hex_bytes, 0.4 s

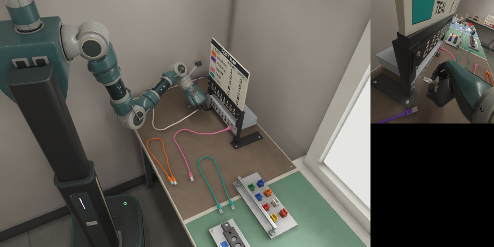R 91 1019 1069, 31 94 16, 54 -4 -84, 2, tips 18 35 106, 19 58 108, 6 46 63, -10 44 55, -22 42 50. Base. Camera 1908, 0 73 68, 100 0 0

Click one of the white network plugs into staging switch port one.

8617FD83879388789BFFF8008008008008008008008008008008008008067F780D800800800
